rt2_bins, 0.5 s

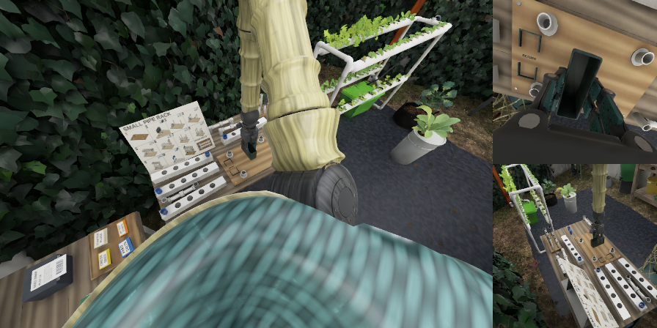R 445 -545 122, 1 0 -100, -35 -94 0, 39. Base. Camera 93 -57 853, 34 -44 -83, -80 -60 0

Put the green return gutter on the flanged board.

0 151 197 120 156 101 126 183 128 128 128
